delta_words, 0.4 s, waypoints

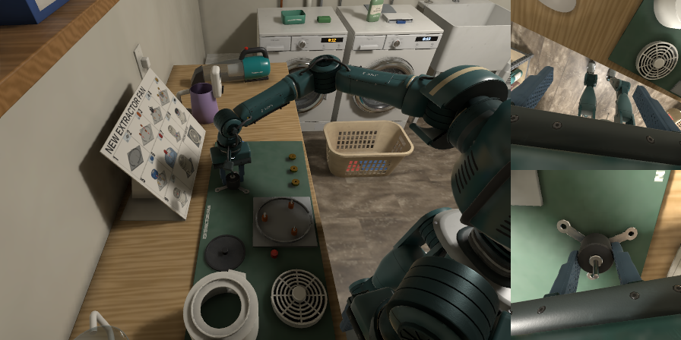R -81 672 649, 0 100 -1, -97 -1 -25, 43. L 138 448 90, 0 100 0, -25 0 97, 110. Base. Camera 709, -1 70 71, 100 2 0

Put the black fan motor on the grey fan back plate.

R right 11 up 23 near 10 tipaway 0 close 10 B500500500
